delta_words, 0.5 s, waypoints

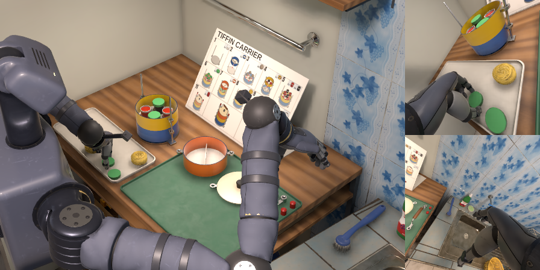R 193 940 1049, 0 100 0, 88 0 47, 96, tips 15 -12 123, 21 106 124, 4 106 125, -13 107 122, -28 104 102. L -314 1313 1509, 0 100 1, -3 1 -100, 22, tips 15 -19 124, 15 -70 125, 7 -43 72, -10 -40 64, -21 -39 57. Base. Camera 1332, -1 63 78, 100 1 0

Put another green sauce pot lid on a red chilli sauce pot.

R away 1 L right 32 up 76 away 45 tipaway 0 close 15t501487498i501512497m500500495r500500495l500499496
